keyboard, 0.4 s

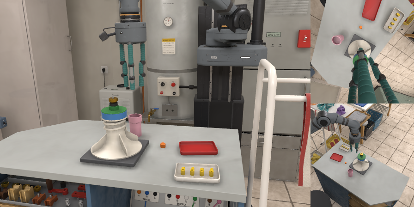R -79 188 910, 0 100 1, 86 0 -52, 44. Camera 436, -1 28 96, 100 2 0

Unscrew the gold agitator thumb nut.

> a59 f10 s13 e23
